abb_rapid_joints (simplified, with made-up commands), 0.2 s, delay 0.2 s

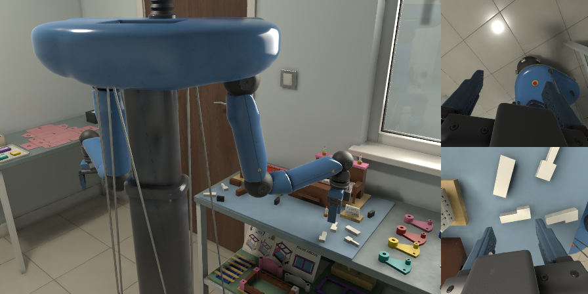R joints 65 4 100 2 -105 45, 248 -553 797, 2 3 -100, -94 33 -1, 64. L joints 44 -5 112 0 -107 -27, 310 440 809, 0 0 -100, 30 -95 0, 94. Torso joints 675. Base. Camera -1043 -350 1563, 92 16 -37, 17 -99 -1
T_ROB_R: MoveAbsJ [64.6,4.2,99.6,1.7,-105.1,45.4], v10, fine, tool0;
T_ROB_R: g_MoveTo 64.1;
T_ROB_L: MoveAbsJ [44.4,-4.7,111.7,0.1,-107.1,-27.0], v10, fine, tool0;
T_ROB_L: g_MoveTo 94.0;
Set_torso [675.3];
Set_base [0.0,0.0,0.0];

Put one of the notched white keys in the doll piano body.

T_ROB_R: MoveAbsJ [65.5,4.5,95.9,0.2,-100.3,43.9], v80, fine, tool0;
Set_base [0.1,0.1,0.0];
